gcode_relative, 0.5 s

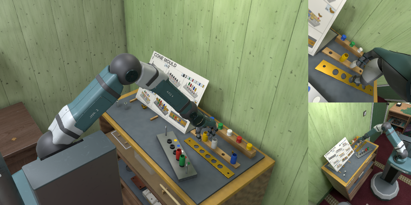R -25 -617 975, 1 1 -100, -17 -99 -1, 37, tips 15 21 124, 24 72 125, 7 72 125. Base. Camera -685 149 1918, 64 -47 -60, -60 -80 -1

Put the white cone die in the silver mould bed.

G91 G1 X-9.7 Y-49.4 Z-20.4 A0.0 B0.4 C0.5 S36.5
